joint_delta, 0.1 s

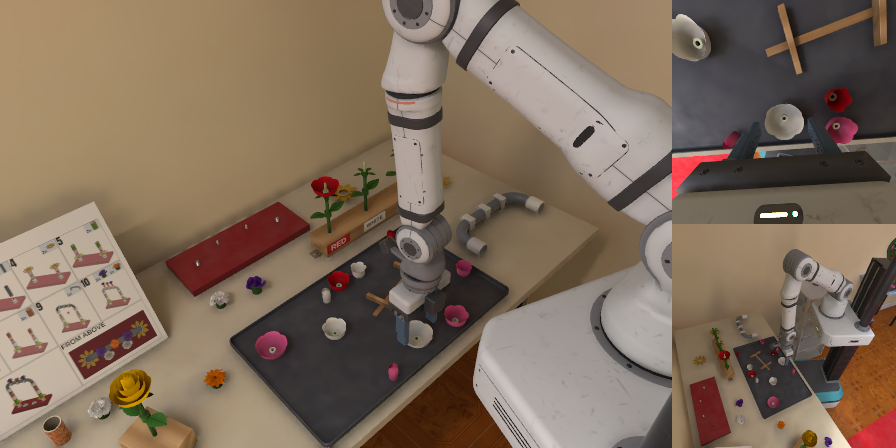R joints -29 56 131 1 -7 8, 363 169 766, 1 0 -100, 34 -94 0, 67. Torso joints 596. Base. Camera -202 500 1553, 73 -24 -63, -36 -93 -6

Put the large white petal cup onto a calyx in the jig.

R500521490498489502500 B500500500
